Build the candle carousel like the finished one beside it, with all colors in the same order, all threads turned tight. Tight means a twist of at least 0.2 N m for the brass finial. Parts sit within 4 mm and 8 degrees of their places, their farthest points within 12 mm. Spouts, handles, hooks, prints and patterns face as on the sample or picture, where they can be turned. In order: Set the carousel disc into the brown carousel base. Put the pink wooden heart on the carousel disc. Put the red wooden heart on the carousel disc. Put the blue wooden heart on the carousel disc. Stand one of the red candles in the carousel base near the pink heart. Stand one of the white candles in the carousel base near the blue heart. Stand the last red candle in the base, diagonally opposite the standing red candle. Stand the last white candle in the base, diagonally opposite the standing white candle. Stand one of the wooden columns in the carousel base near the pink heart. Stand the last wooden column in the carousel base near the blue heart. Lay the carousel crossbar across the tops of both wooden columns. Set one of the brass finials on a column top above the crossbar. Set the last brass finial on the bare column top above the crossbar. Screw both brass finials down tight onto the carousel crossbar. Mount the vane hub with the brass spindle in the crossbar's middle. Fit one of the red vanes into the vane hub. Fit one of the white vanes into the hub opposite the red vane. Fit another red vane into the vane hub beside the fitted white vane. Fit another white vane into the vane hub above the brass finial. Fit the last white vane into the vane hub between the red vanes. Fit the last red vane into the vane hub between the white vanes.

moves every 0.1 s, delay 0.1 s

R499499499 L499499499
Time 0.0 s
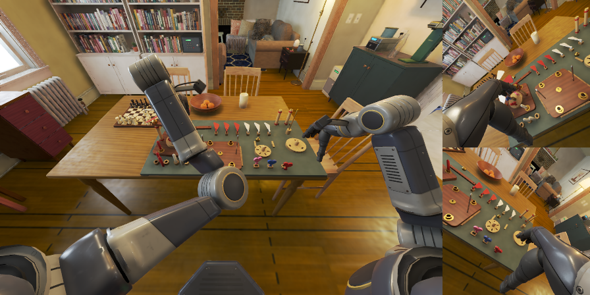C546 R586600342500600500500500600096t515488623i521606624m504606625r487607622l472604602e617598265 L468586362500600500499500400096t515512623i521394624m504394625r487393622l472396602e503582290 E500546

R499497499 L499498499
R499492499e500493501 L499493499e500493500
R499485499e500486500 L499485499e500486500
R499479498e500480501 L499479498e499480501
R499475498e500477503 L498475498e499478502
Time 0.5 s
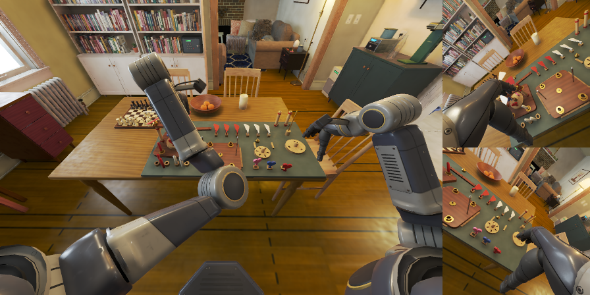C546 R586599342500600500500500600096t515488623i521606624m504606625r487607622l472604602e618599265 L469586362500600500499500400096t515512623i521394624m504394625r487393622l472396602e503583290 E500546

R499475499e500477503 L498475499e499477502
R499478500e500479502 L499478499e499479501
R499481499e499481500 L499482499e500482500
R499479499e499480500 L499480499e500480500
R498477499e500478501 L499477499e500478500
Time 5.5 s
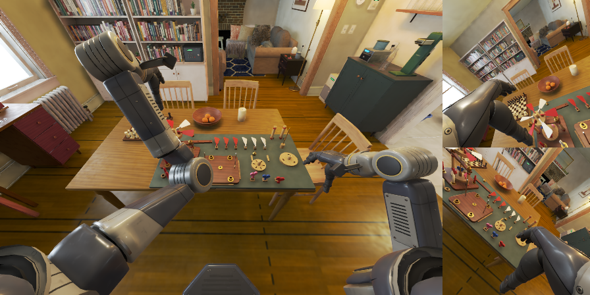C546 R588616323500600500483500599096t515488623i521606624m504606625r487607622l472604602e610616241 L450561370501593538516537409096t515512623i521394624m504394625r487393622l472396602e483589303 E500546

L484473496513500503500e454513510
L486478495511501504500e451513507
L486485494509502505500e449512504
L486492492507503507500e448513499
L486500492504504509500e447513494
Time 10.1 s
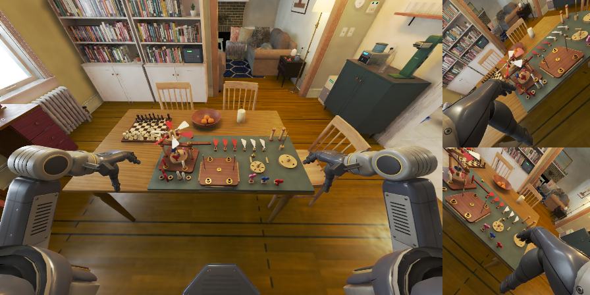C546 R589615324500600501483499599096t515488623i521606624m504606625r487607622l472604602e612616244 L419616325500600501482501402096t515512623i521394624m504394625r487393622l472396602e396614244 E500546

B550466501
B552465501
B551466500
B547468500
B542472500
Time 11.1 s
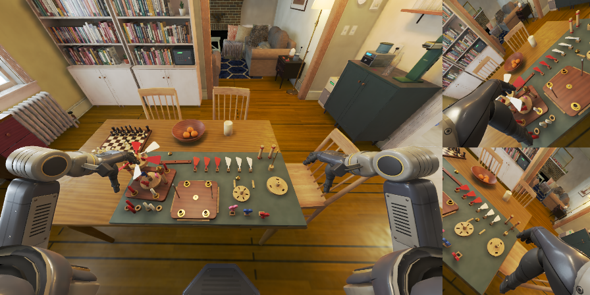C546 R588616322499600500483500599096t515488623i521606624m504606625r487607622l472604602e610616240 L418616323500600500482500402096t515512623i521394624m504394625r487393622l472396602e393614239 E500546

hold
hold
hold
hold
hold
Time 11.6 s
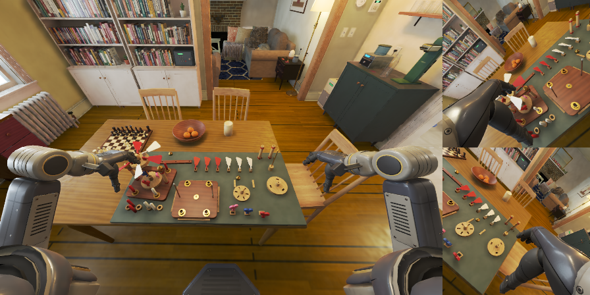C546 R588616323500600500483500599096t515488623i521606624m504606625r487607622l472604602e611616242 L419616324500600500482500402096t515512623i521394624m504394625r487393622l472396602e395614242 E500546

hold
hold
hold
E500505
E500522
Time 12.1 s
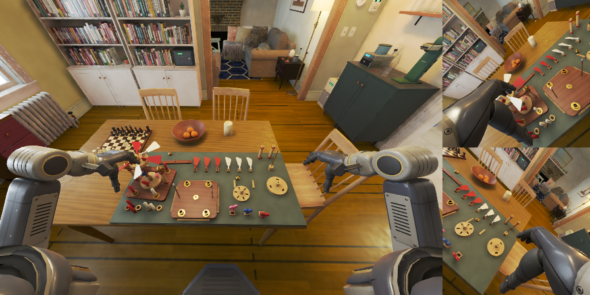C546 R588616323500600500483500599096t515488623i521606624m504606625r487607622l472604602e611616242 L419616324500600500482500402096t515512623i521394624m504394625r487393622l472396602e394614242 E500546

E499542
E499550
E499539
hold
hold
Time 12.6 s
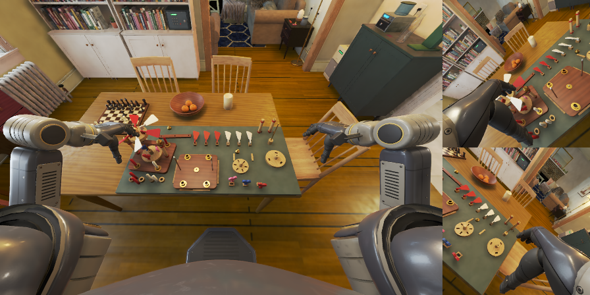C557 R588612325500600500483500598096t515488623i521606624m504606625r487607622l472604602e611612244 L419613325500600500483500402096t515512623i521394624m504394625r487393622l472396602e394611243 E500556

hold
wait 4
Rr500499500
Ri501500500m501500500r500482501l500495503
Ri502500500r501452490l503467506
Ri502500500m502500500r502439461l507440489
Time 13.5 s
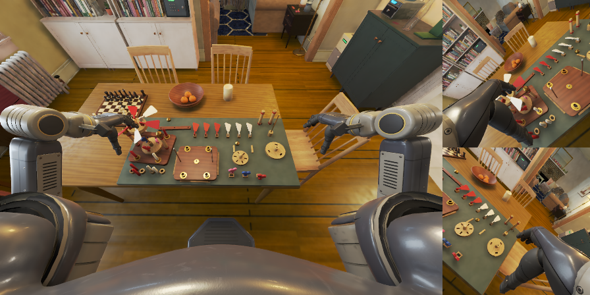C558 R588612325500600500483500598096t515488623i521606624m504606625r487601622l472603603e611611244 L418612325500600500483500401096t515512623i521394624m504394625r487393622l472396602e394610243 E500558

Rr502459450l507445459
Rr501485464l502473455
Rr501498482l501496474
Rl500501491
R500500500t500503501i500494501m500497500r500500495l501501496
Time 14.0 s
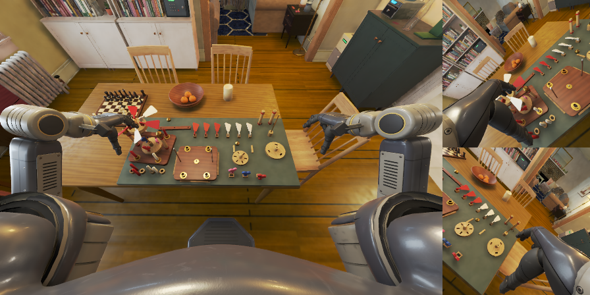C558 R588612325500600500483500598096t515488623i523606624m506606625r490540571l478538564e611611244 L418612325500600500483500401096t515512623i521394624m504394625r487393622l472396602e394610243 E500558

R499502504500504500500t500511501i500485501m500488500
R499507510500509500500t500512501i500486501m500488500
R498518515500512500500t500512500i501489500m500488500
R497530519500513500500t500511500i501489500m500488500
R497538521500513500500t500513500i500490500m500488500
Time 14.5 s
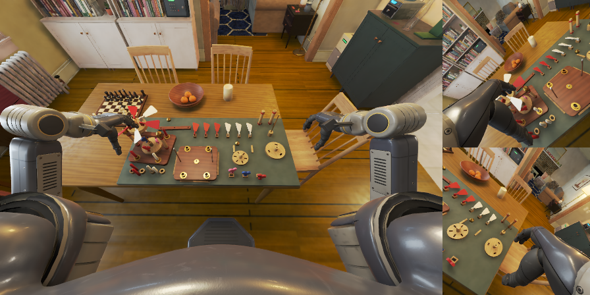C558 R587616330500600500494500600076t515501624i523589626m506593625r490540566l479539560e609613247 L418612325500600500483500401096t515512623i521394624m504394625r487393622l472396602e394610243 E500558

R497542522501514500500t500512500i500496500m500488500e481517501
R497544522501514499500t500504500i500495500m500495500e481515502
R497544522500514499500t500503500i500497500m500496500
R497544522500514500500i500498500
R497544522501514500500t500511499i499495499m500493499r500500498l500500498
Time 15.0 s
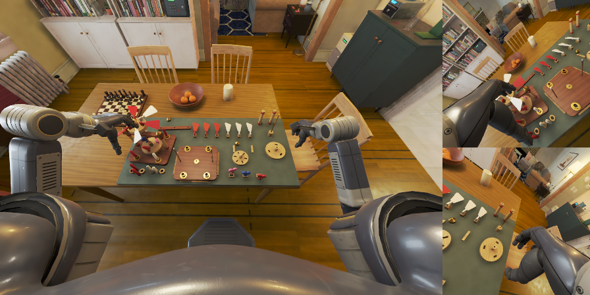C558 R586638342500600500520500598050t515514624i524578626m506579625r490540566l479539560e599621248 L418612325500600500483500401096t515512623i521394624m504394625r487393622l472396602e394610243 E500558

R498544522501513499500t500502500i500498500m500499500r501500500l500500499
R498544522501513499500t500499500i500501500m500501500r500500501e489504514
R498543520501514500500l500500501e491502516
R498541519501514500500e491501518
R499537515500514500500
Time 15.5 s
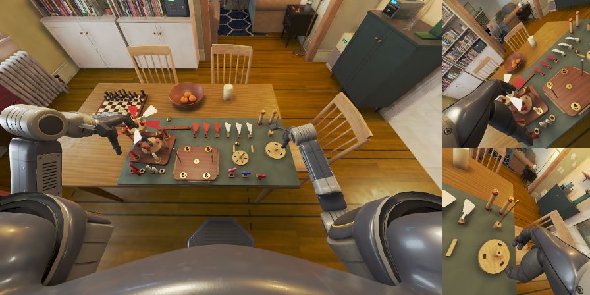C558 R584663354500600500543500590045t515517624i524577625m506577625r490540566l479539559e591625255 L418612325500600500483500401096t515512623i521394624m504394625r487393622l472396602e394610243 E500558

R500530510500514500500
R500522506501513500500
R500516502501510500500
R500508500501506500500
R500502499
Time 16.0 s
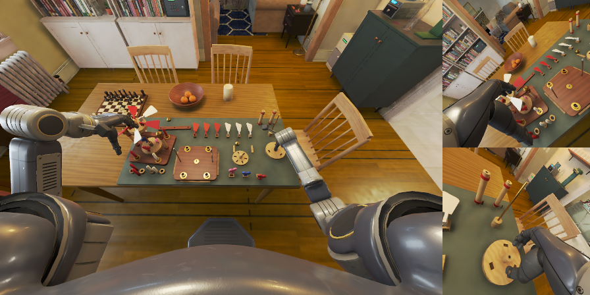C558 R584678360500600500563500577046t515516624i524578625m506577625r490540566l478539560e587626262 L418612325500600500483500401096t515512623i521394624m504394625r487393622l472396602e394610243 E500558

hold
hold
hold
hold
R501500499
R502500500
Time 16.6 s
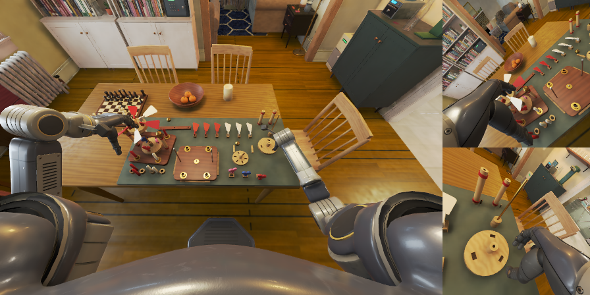C558 R584679360500600500565500576046t515516624i524578625m506577625r490540566l478539560e586626262 L418612325500600500483500401096t515512623i521394624m504394625r487393622l472396602e394610243 E500558

hold
hold
hold
R498494501
R494488504
R487489510
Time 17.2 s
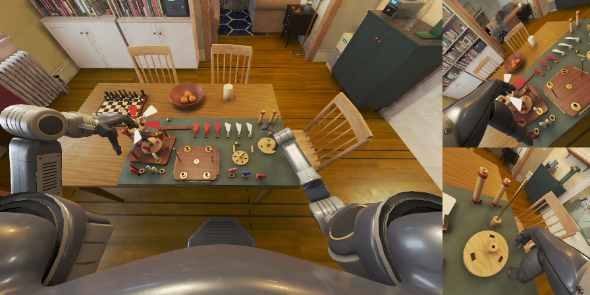C558 R584678360500600500565500576046t515516624i524578625m506577625r490540566l478539560e586626263 L418612325500600500483500401096t515512623i521394624m504394625r487393622l472396602e394610243 E500558

R481494515499500500500
R481500516
R485504513
R491508507
R496508502
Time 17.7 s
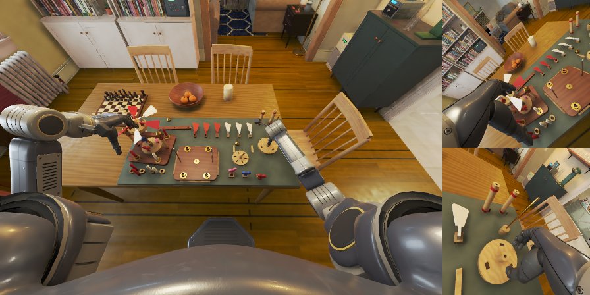C558 R575676367500600499565500576046t515516624i524578625m506577625r490540566l478539560e585622272 L418612325500600500483500401096t515512623i521394624m504394625r487393622l472396602e395610243 E500558

R500505499
hold
R501500499
hold
Rt500505500i500496500m500496500
R500502499t500506500i500495500m500495500e502498502
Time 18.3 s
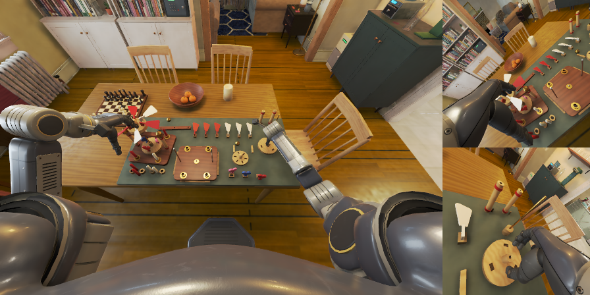C558 R574679368500600499565500576046t515516624i524578625m506577625r490540566l478539560e584622273 L418612325500600500483500401096t515512623i521394624m504394625r487393622l472396602e394610243 E500558

R500507499i500495500m500495500e502498502
R501512500t500504500i500495500m500495500
R501515500t500504500i500495500m500495500
R501512499501500500500t500504500i500495500m500495500
R500507499t500504500i500495500m500495500
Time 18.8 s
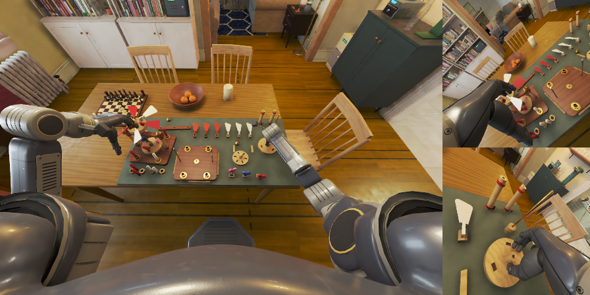C558 R574684369500600499565500576031t515524624i524570625m506569625r490540566l478539560e584622274 L418612325500600500483500401096t515512623i521394624m504394625r487393622l472396602e394610243 E500558

R500503499t500504500i500495500m500495500
Rt500504500i500495500m500495500
Rt500505500i500494500m500495500
Rt500505500i500494500m500495500
Rt500499500i500494500m501500500
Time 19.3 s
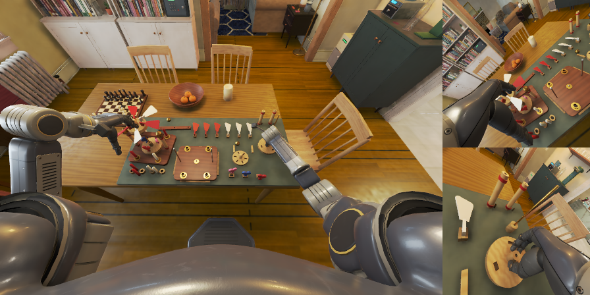C558 R574686369500600500565500576018t515529625i524562626m506562626r490540566l478539560e583622274 L418612325500600500483500401096t515512623i521394624m504394625r487393622l472396602e394610243 E500558

Rt500505499i500498499m500498499
Rt501511497i499497498m500496498r500500497l501500498
Rt501513496m500495498
Rt501511497i499496499r500500497l501500497
Rt501511497i499494498m499494497r500500497
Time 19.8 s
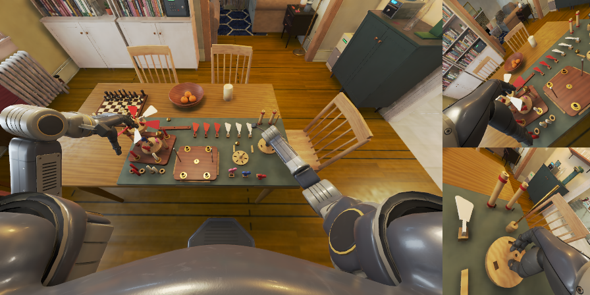C558 R574686369500600500565500576015t515531624i524560625m507561626r490540564l479539558e583622274 L418612325500600500483500401096t515512623i521394624m504394625r487393622l472396602e394610243 E500558

R500497499r500500497l501500498
R500494499r500500497l500500498
R501490499t501512497m500494498r500500497l500500498
R501487499l500500498
R501487499r500501497l500501498
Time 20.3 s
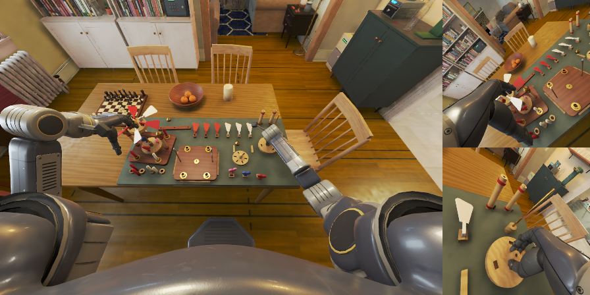C558 R574683369500600500565500576014t516531624i524559625m506560625r490540560l479540554e584622273 L418612325500600500483500401096t515512623i521394624m504394625r487393622l472396602e394610243 E500558

R501490499t501514496i499493498m500493497l500501498
R500494499t501515496m500492497l500501498
Rr500501499
Rl500501499
Rr500502499
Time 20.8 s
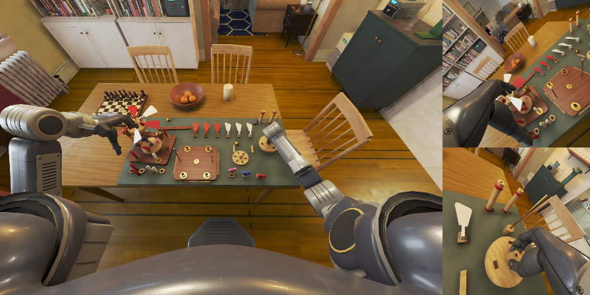C558 R574680369500600500565500576014t516531625i524559625m506560626r490541557l478541551e584622273 L418612325500600500483500401096t515512623i521394624m504394625r487393622l472396602e394610243 E500558

R500497499500499500500
R495490501500495500500
R488483504500490500500
R476481508500487500500
R465480513500486500500e500490518
R456481516500485500500e496487525
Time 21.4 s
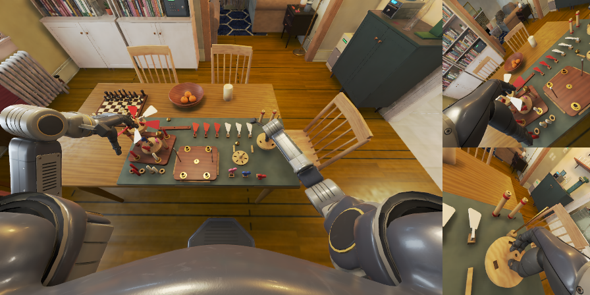C558 R568674371500600500554500584014t516531625i524559625m506560626r490543556l478542551e585621275 L418612325500600500483500401096t515512623i521394624m504394625r487393622l472396602e394610243 E500558

R452483518500485500500e490486527
R450484518500485500500e486485528
R450484517501485501500e484484528
R449484515501486501500e482485526
R449485512500486500500e479485524
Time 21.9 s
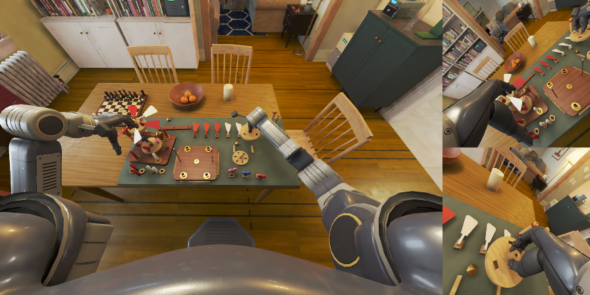C558 R543665380500600500529500596014t516531625i525559625m506560626r490543556l478542551e580613289 L419612325500600500483500401096t515512623i521394624m504394625r487393622l472396602e395610243 E500558

R447487506500485500500e478487520
R447490499501485501500e479490515
R448493490501485501500
R449495482500485500500
R452498474500486500500
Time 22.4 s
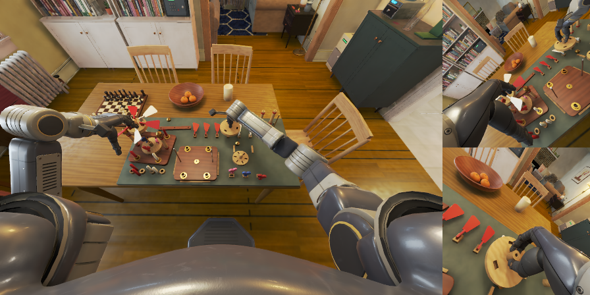C558 R514660382500600500501500600014t516531625i525559625m506560626r490543556l478542551e569608298 L419612325500600500483500401096t515512623i521394624m504394625r487393622l472396602e395610242 E500558

R456501469500486501500
R460505463500485501500e494507495
R463506459500485500500e496507494
R466507457500486500500e496509493
R467508457500485501500e495509492
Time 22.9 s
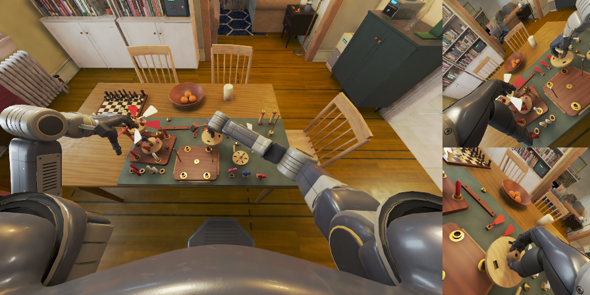C558 R489661365500600500474500596014t516531625i525559625m506560626r490543556l478542551e563611297 L419612325500600500483500401096t515512623i521394624m504394625r487393622l472396602e395610243 E500558

R468509457500485501500e494508493
R470509460500485500500e493506494
R475512467500485500500e494505496
R481515474500486500500e496503497
R490515485500488501500
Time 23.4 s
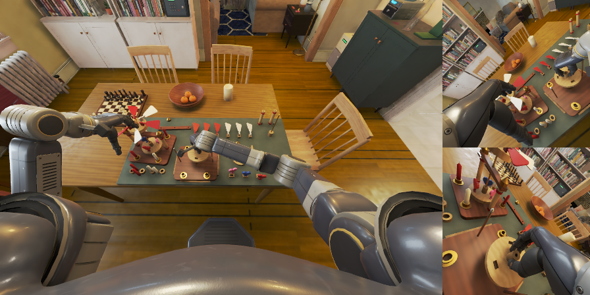C558 R472667344500600501448499585014t516531625i525559625m506560626r490543556l478542551e560615293 L419612325500600500483500401096t515512623i521394624m504394625r487393622l472396602e395610243 E500558

R496513493500490501500
R500507497500494500500
hold
R501499499
hold
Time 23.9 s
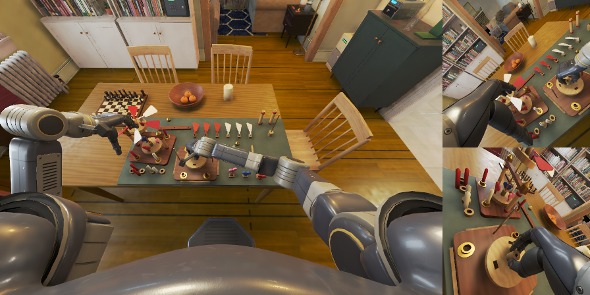C558 R469673340500600501435499576014t516531625i525559625m506560626r490543556l478542551e560616292 L419612325500600500483500401096t515512623i521394624m504394625r487393622l472396602e395610243 E500558

hold
R501503500500499500500
R502506500
R502506499
R501504499
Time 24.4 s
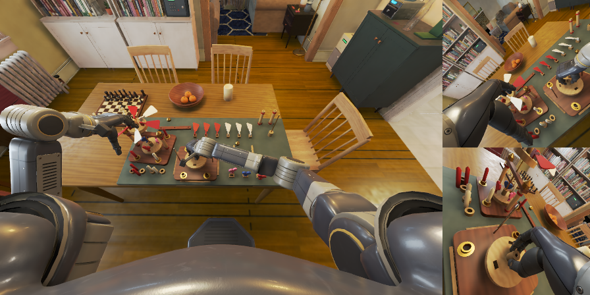C558 R469674340500600501435500576014t516531625i525559625m506560626r490543556l478542551e560616292 L419612325500600500483500401096t515512623i521394624m504394625r487393622l472396602e395610243 E500558

R500503499
R501503499
hold
hold
hold
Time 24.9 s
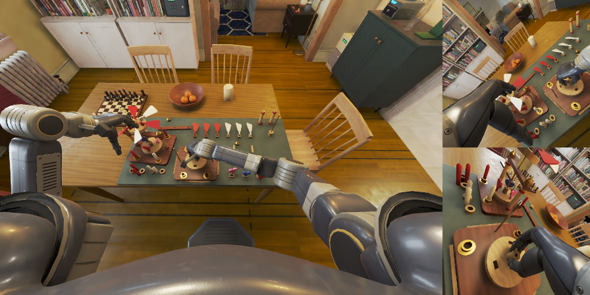C558 R469677340500600501435500576014t516531625i525559625m506560626r490543556l478542551e560616292 L419612325500600500483500401096t515512623i521394624m504394625r487393622l472396602e395610243 E500558

R500502499
R500505499
R501506499
R501505499
R501503499i498492497m500492496r499501500
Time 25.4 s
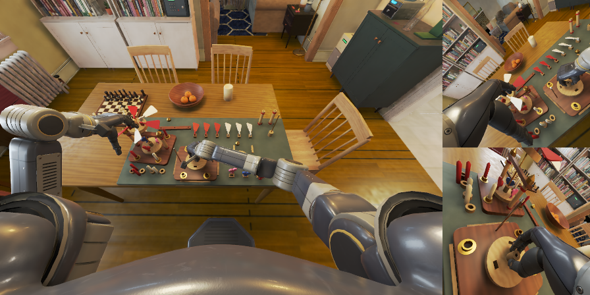C558 R469679340500600501435500576014t516531625i525559625m506560626r490543556l478542551e559617291 L419612325500600500483500401096t515512623i521394624m504394625r487393622l472396602e395610243 E500558

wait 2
Rt501508498i499496499m500496499
Rt500501500i500501500m500500501
Rt500499500i500502500m500502500r501500500
Rt500498500i500503500m500503500
Rt500497500i500503500m500504500
Rt500493500i500508500m500507500r500499502l500499501
Rt500496500r500497504l500500503
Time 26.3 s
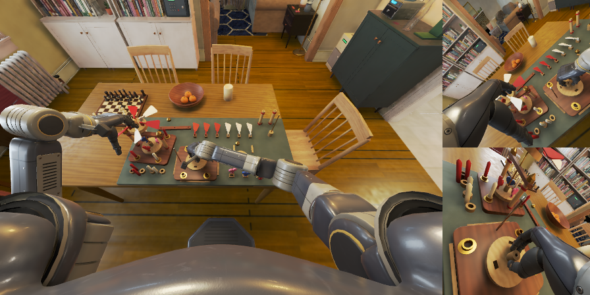C558 R469680340500600501435500576020t516528625i524563625m507564626r491543556l478542551e559617291 L419612325500600500483500401096t515512623i521394624m504394625r487393622l472396602e395610243 E500558

Rr500497504l500499503
Rr499499506l501498505
Rt499500500i499500500l501498504
Rl500500503
Rr500500502l500500502
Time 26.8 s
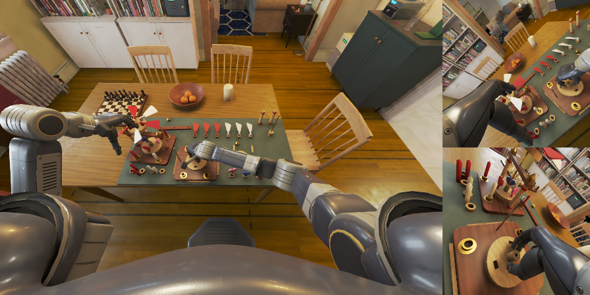C558 R469680340500600501435500576031t516524625i524570625m507569626r490540563l479539557e559617291 L419612325500600500483500401096t515512623i521394624m504394625r487393622l472396602e395610243 E500558

R501498499r500500502
R501497499
R501494499l501500501
R501491499
R501488499
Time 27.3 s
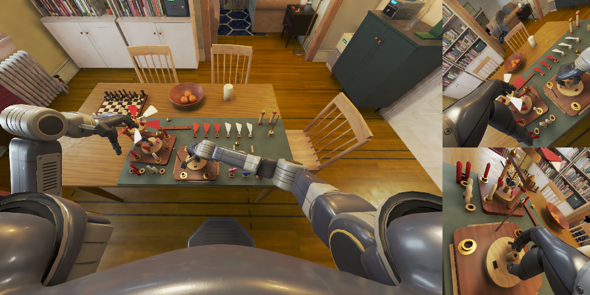C558 R469678340500600501435499576031t515524625i523569625m507569626r490540566l479539559e559617291 L419612325500600500483500401096t515512623i521394624m504394625r487393622l472396602e395610243 E500558

R501485499
R501488499
R501494499
hold
hold
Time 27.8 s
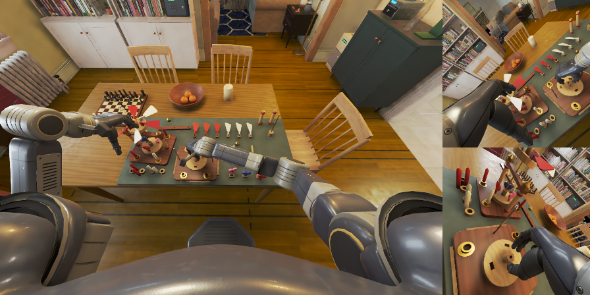C558 R469673340500600501435499576031t515524625i523569625m507569626r490541566l479539559e560616292 L419612325500600500483500401096t515512623i521394624m504394625r487393622l472396602e395610243 E500558

hold
Lr500502500
Li501500500m501500500r500520501l501508504
Li502500500r501551487l503537506
Li502500500m502500500r502561457l507561486
Lr502539448l506551460
Lr502513465l504524457
Lr501501488l500503472
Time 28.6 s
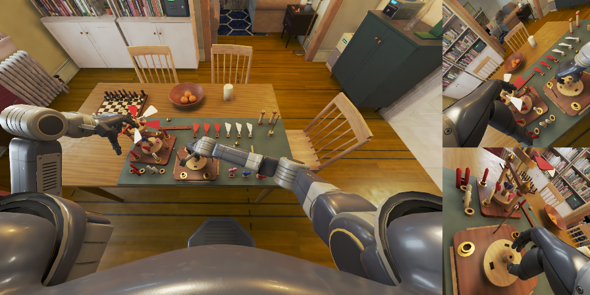C558 R469673340500600501435500576031t515524625i523569625m507569626r490541566l479539559e560616292 L419612325500600500483500401096t515512623i523394624m506394625r489459582l478458588e395610243 E500558

Ll500500492
R501497499 Lt500496501i500507501m500504500r500499496l500499496
R501489500501501500500e501495505 L502499499t500488501i500515501m500512500
R501478500501503500500 Li501514500m500512500
R501466499500505500500 L502499499t500487500i501511500m500512500
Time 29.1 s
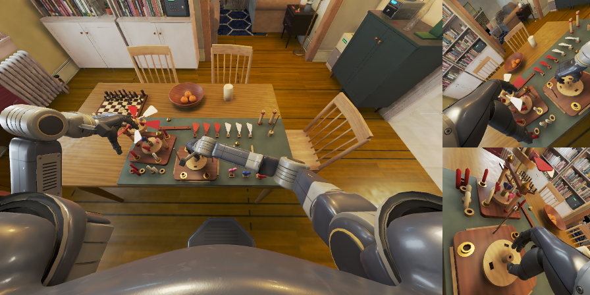C558 R469671340500600501435499576031t515524625i523569625m507569626r490541566l479539559e561615293 L419612325500600500483500401091t515507624i523403626m506399625r490460567l479461560e395610243 E500558

R503456499500505500500 Lt500488500i500512500m500512500
R512452497500505500500e508490509 Lt500487500i500513500m500512500
R523454496499505500500e516492506 L502499499t500487500i500512500m500512500
R536464495499505500500e525499497 L510497499500498500500t500489500m500512500
R547475494500505500500e532504488 L520497499500497500500t500490500i500505500m500510500
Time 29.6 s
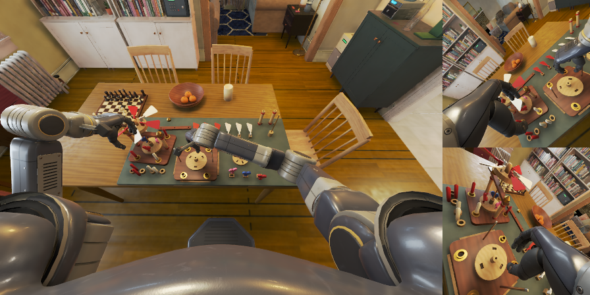C558 R474649339500600501443499582031t515524625i523569625m507569626r490541566l479539559e565612296 L419612325500600500483500401050t515487624i524424625m506419625r490459566l479461560e395610243 E500558

R553483492500505500500e536507481 L531505498500496501500t500498500i500504500m500505500
R554487492500505500500e535508477 L539516498500495501500t500497500m500503500
R554488492499505500500e533508474 L544523499500494500500
R554489492499505499500e531507472 L547526499500495500500t500490498i499505499m500506498r500500498l500500498
R554489493500505499500e529505470 L548527499500495500500t500498500i500501500m500501500r500501500l501500500
